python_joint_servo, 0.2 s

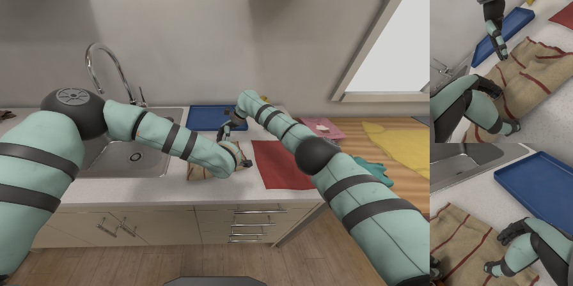R joints 86 22 -53 37 120 -96 46, 609 -31 938, -59 24 -77, 79 39 -48, 42, tips 12 12 105, 18 67 105, 4 67 105. L joints 109 29 -100 106 90 -96 155, 482 -5 925, 3 -3 -100, -95 -32 -2, 49, tips 13 -9 105, 18 -69 105, 3 -71 105. Torso joints 234. Base. Head 0 35. Camera 154 0 1364, 73 0 -68, 0 -100 0
right.servo_j([1.496, 0.377, -0.927, 0.640, 2.092, -1.673, 0.802])
right.gripper.move(0.042)
right.move_thumb(0.012, 0.012, 0.105)
right.move_index(0.018, 0.067, 0.105)
right.move_middle(0.004, 0.067, 0.105)
left.servo_j([1.901, 0.510, -1.751, 1.846, 1.576, -1.675, 2.708])
left.gripper.move(0.049)
left.move_thumb(0.013, -0.009, 0.105)
left.move_index(0.018, -0.069, 0.105)
left.move_middle(0.003, -0.071, 0.105)
torso.move(0.234)
base.move(0.000, 0.000, 0.000)
head.move(0.000, 0.611)

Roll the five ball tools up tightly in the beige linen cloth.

right.servo_j([1.496, 0.373, -0.927, 0.632, 2.093, -1.675, 0.800])
right.gripper.move(0.044)
right.move_middle(0.003, 0.071, 0.106)
left.servo_j([1.894, 0.522, -1.733, 1.829, 1.603, -1.656, 2.659])
left.gripper.move(0.046)
left.move_thumb(0.013, -0.011, 0.105)
left.move_index(0.018, -0.067, 0.105)
left.move_middle(0.003, -0.070, 0.105)
